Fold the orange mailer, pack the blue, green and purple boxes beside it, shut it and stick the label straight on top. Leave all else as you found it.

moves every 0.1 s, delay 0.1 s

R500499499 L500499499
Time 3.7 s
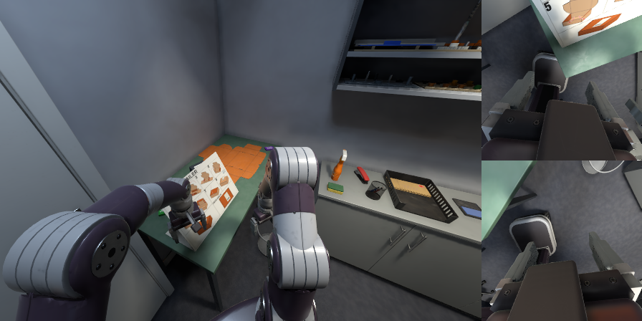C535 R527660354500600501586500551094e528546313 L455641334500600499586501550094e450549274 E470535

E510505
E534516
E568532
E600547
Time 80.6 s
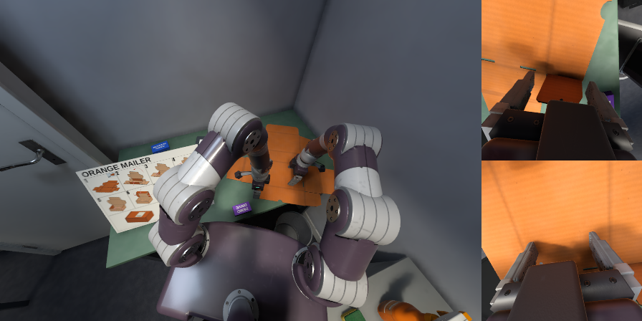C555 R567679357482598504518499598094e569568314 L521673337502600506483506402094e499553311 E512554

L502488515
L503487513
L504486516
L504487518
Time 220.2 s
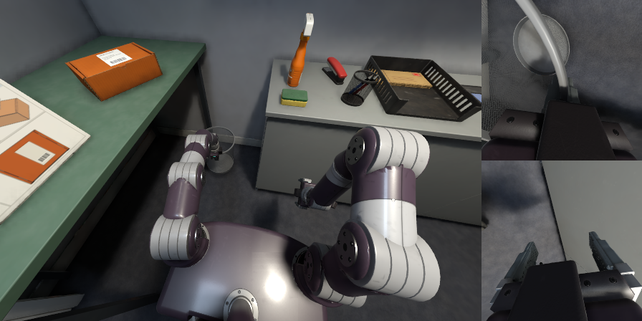C555 R571669330510586551518448584094e564551292 L462715409500599516504516401010e462610349 E512554

hold
hold
L500497502503500501500
hold
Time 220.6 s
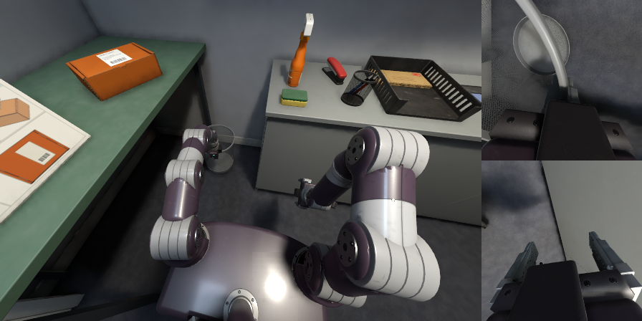C555 R571669330510586551518448584094e564551292 L462710408500599515504515401010e462605348 E512554

L500497501503501500500
hold
hold
hold
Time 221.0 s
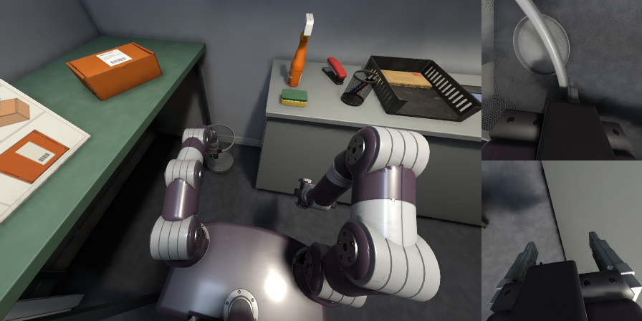C555 R571669330510585551518448584094e564551292 L462710408499599517504517401010e462604348 E512554

hold
L500497501
L501497502
hold
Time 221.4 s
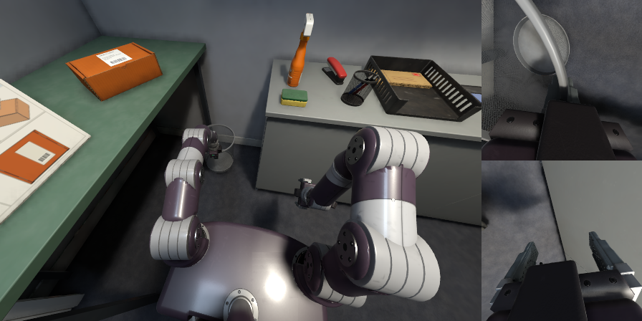C555 R571669330510585551518448584094e564551292 L462710408499599517504517401010e462604348 E512554

hold
hold
L499497489
L499497476
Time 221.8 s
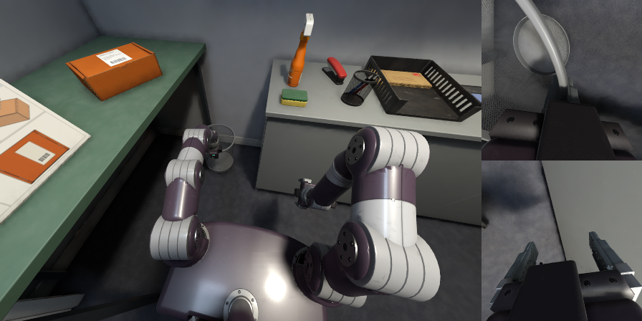C555 R571669330510586551518448584094e564551292 L462710408499599517503517401010e463604348 E512554

L499497464
L499497459
L499498457
L499498457
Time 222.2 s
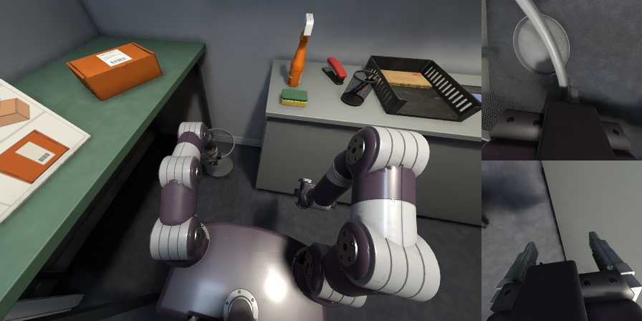C555 R571669330510586551518448584094e564551292 L462709391499598519503519402010e462592345 E512554

L499498456
L499498456
Re500500501 L499498457e500491485
L499498457
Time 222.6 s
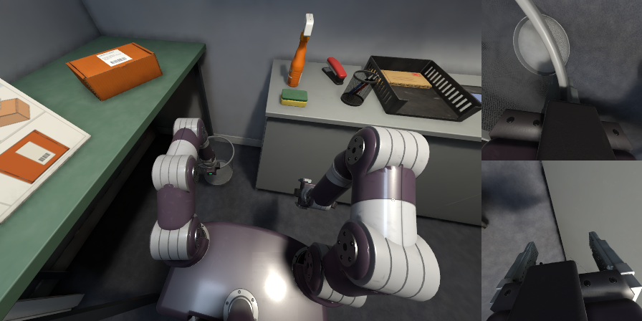C555 R571669330510585551518448584094e564551292 L462709374500598519503519402010e462586341 E512554

L498498457
L498498456500499501500
L499499456
L500499458
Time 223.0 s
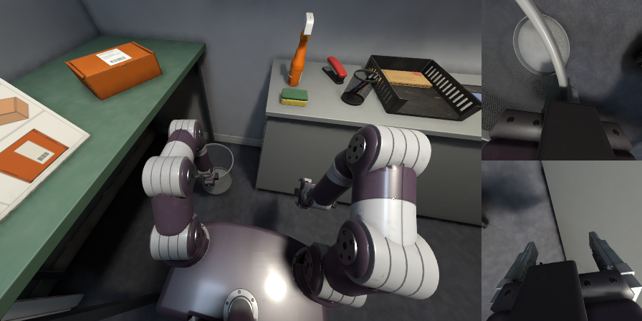C555 R571669330510586551518448584094e564551292 L461708356499598519504519402010e462582335 E512554

L499499468
L499499479
L500499485
L501498485501500499500
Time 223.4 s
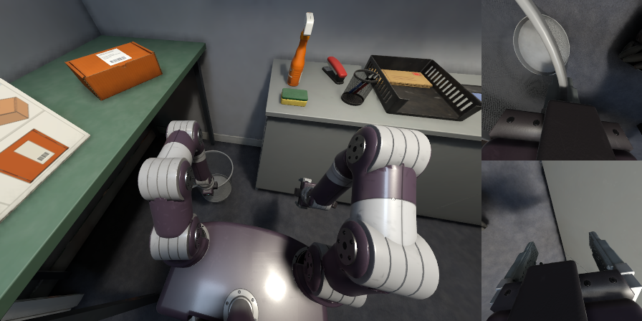C555 R571669330510586551518448584094e564551292 L461709345499598518504518402010e462582333 E512554

L501498485
L498500482502500501500
L498505473
L499510470
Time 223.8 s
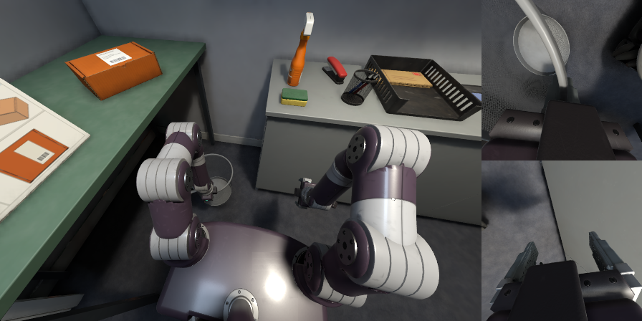C555 R571669330510585551518448584094e564551292 L461710337499598519504519402010e461583332 E512554

L500515480
L499517494
L500514500
L500509500502500500500
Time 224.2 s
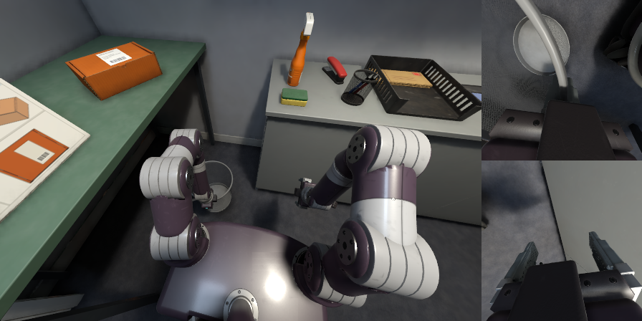C555 R571669330510586551518448584094e564551292 L460717332499599517504517401010e461591333 E512554

L500505501
hold
L500502500
hold
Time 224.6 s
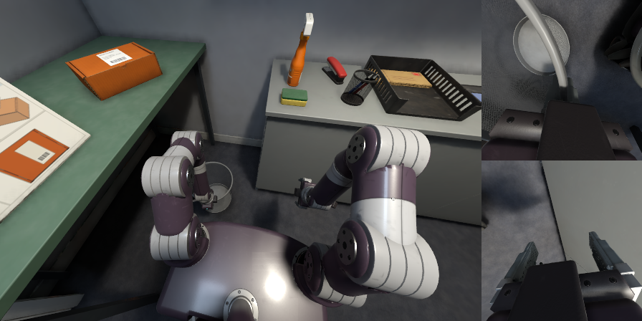C555 R571669330510585551518448584094e564551293 L460718332499599517504517401010e461592333 E512554

hold
L500502501
hold
hold
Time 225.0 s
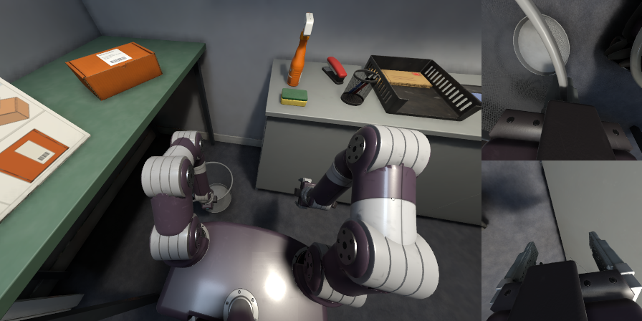C555 R571669330510585551518448584094e564551293 L460718332499599517504517401010e461592333 E512554

hold
L500498500
R500499500
L500498500501500500500
hold
L500500500500500500535
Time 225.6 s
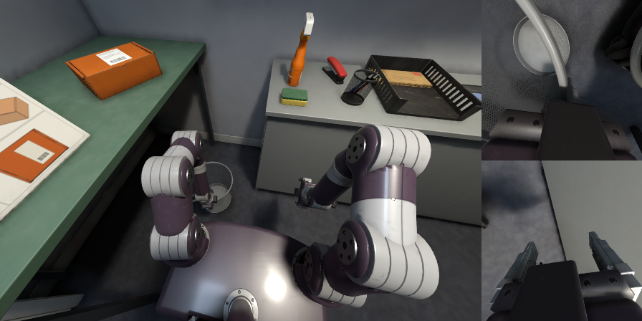C555 R571669330510585551518448584094e564551292 L460718332499599516504516401010e461592333 E512554

hold
hold
hold
hold
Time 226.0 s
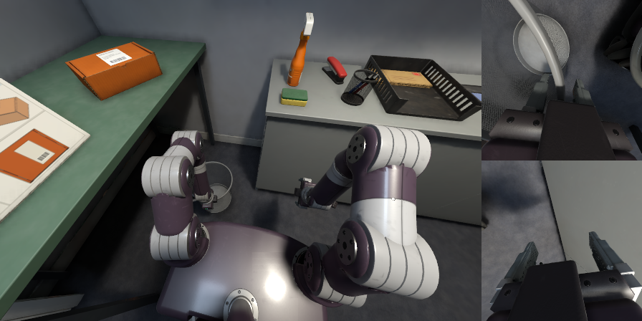C555 R571669330510585551518448584094e564551293 L460718332499599516504516401045e461592333 E512554

hold
L500497499
L500488498501500500500
L501478496
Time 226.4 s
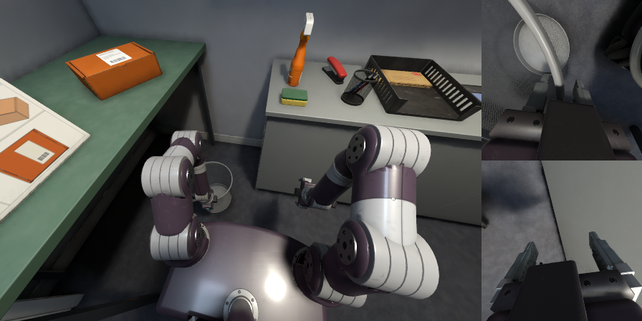C555 R571669330510586551518448584094e564551292 L460716332499599517504517401045e461590333 E512554

L501469494
L501463493
L502460492
L504460491
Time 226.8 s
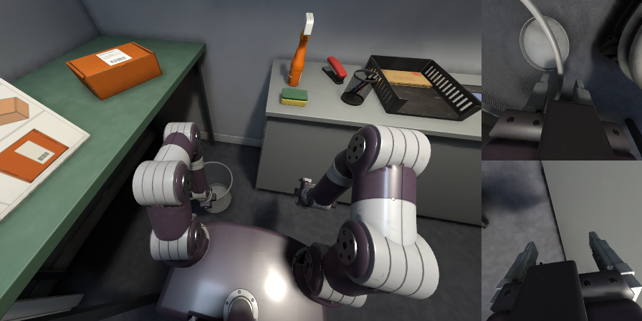C555 R571669330510585551518448584094e564551293 L461702329499598518504518402045e461576328 E512554

L508461491
L510463491
L510470492
L508479494
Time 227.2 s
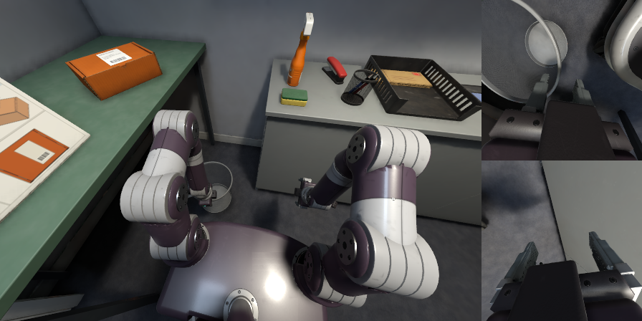C555 R571669330510585551518448584094e564551293 L464687326499598518504518402045e465561319 E512554

L505489497
hold
hold
hold
hold
